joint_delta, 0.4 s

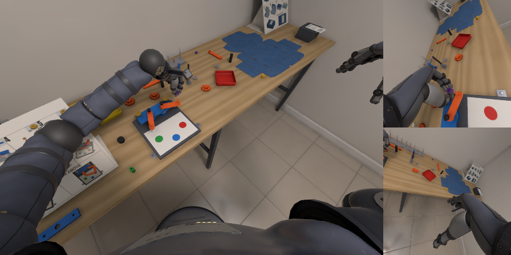R joints 45 122 -39 119 109 -52 8, 379 -479 1128, 0 0 -100, 100 0 0, 96, tips 15 -12 123, 21 106 124, 4 106 125, -13 107 122, -28 104 102. L joints 62 15 -61 83 -138 73 -151, 622 -17 934, 0 0 -100, -88 48 0, 8, tips 15 -32 124, 24 -56 125, 6 -56 125, -10 -43 56, -22 -42 51. Torso joints 696. Base. Camera 121 -10 1395, 55 -8 -83, -14 -99 0

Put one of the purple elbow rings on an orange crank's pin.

Rt500500500 L484502489493488476502492t502485495i498507497m500507497r500500500l500500500 B500500500
